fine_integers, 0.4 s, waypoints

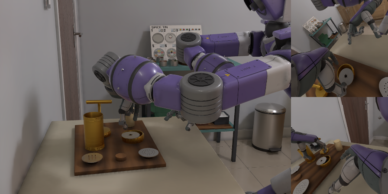R 409 89 68, 55 55 -63, 71 -71 0, 64, tips 15 -7 124, 15 100 125, 6 44 74, -10 40 67. L 555 140 75, 0 -1 -100, 19 98 0, 41, tips 15 -9 117, 15 -85 118, 6 -44 74, -10 -40 66. Camera 322 1101 438, 18 -95 -27, -98 -19 0
40949,8941,6823,-23779,-9874,-11363,6367,1518,-694,12439,1541,9977,12501,598,4370,7432,-1008,3980,6652,55462,14018,7453,2985,31257,-79,4096,1536,-855,11711,1464,-8512,11822,632,-4390,7413,-992,-4030,6581

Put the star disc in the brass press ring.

40935,8950,6835,-23773,-9875,-11360,6365,1512,-725,12400,1537,9979,12499,600,4369,7422,-1006,3981,6643,55492,14077,3367,3487,31187,89,4099,1551,-845,11710,1460,-8508,11825,634,-4391,7424,-1001,-4033,6607
